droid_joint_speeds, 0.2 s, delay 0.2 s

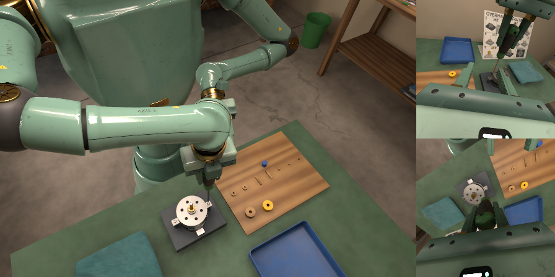R joints 99 8 -107 88 -109 88 -115, 436 11 257, 0 0 -100, 21 98 0, 33. L joints 30 47 -86 140 -13 -86 -77, 353 93 235, 89 -32 -33, -34 -94 -1, 52. Torso joints 436. Base. Camera 683 -125 820, -50 27 -82, 48 88 0

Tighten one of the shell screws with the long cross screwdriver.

[-0.10, 0.00, -0.02, -0.01, -0.08, -0.04, 0.36, 0.79, 0.00, 0.00, 0.00, 0.00, 0.00, 0.00, 0.00, 0.52, 0.000, 0.000, 0.000, 0.00]
